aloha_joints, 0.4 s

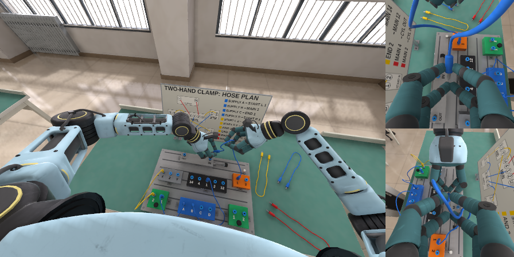R joints 27 46 -32 115 90 -79 39, 407 -87 311, -6 70 -71, 100 8 0, 1, tips 19 -10 129, 19 7 128, -19 7 128, -19 -7 128. L joints 65 38 -90 110 76 -49 72, 397 -22 228, 2 -57 -82, -100 -5 0, 6, tips 19 10 131, 19 -12 131, -19 -4 130, -19 6 130. Torso joints 887. Base. Camera 125 12 766, 58 11 -81, 18 -98 0
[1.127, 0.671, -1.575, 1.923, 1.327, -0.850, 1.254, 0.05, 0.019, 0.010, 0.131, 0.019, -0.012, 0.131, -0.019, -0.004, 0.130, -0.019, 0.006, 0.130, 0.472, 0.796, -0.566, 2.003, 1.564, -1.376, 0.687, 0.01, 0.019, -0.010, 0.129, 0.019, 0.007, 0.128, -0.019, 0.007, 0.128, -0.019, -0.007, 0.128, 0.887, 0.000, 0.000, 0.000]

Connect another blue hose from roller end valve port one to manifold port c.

[1.172, 0.642, -1.584, 1.930, 1.288, -0.934, 1.357, 0.00, 0.019, -0.008, 0.121, 0.019, 0.017, 0.114, -0.019, 0.021, 0.113, -0.019, -0.019, 0.114, 0.467, 0.796, -0.565, 2.002, 1.565, -1.371, 0.684, 0.13, 0.019, -0.015, 0.131, 0.019, 0.015, 0.131, -0.019, 0.015, 0.131, -0.019, -0.016, 0.131, 0.887, 0.000, 0.000, 0.000]
